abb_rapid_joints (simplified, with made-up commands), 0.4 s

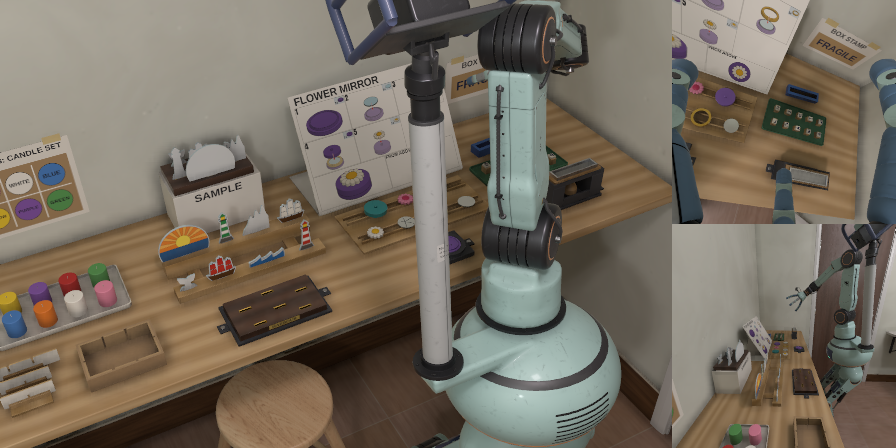R joints 52 -12 131 76 42 -6, 375 -234 382, 79 -5 -61, -10 -99 -5, 142, tips 0 -82 147, 71 41 147, -71 41 147. Torso joints 273. Base. Camera -918 740 1250, 72 -31 -62, -42 -90 -4
MoveAbsJ [52.3,-12.5,130.6,75.5,42.4,-6.1], v10, fine, tool0;
g_MoveTo 142.1;
Set_thumb [0.0,-81.8,146.7];
Set_index [70.7,40.8,146.7];
Set_middle [-70.7,40.8,146.7];
Set_torso [273.2];
Set_base [0.0,0.0,0.0];

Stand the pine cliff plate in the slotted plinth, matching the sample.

MoveAbsJ [37.7,-12.3,125.2,64.8,41.6,20.2], v300, fine, tool0;
